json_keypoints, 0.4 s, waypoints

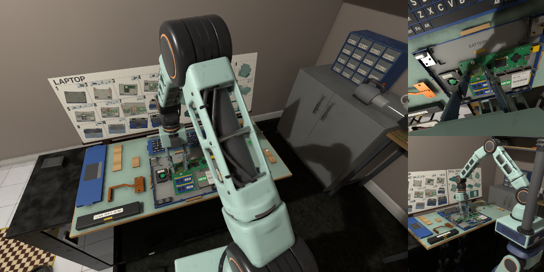R 449 118 48, -26 -1 -97, 5 -100 0, 40. Base. Camera -2 117 686, 68 -16 -72, -23 -97 0
{"arm": {"points": [480.1, 120.1, 163.9, 447.8, 148.5, 47.9, 450.9, 88.1, 48.0]}, "base": [0.0, 0.0, 0.000]}

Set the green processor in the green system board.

{"arm": {"points": [480.1, 119.7, 168.9, 447.8, 148.2, 52.9, 450.8, 87.4, 53.1]}}
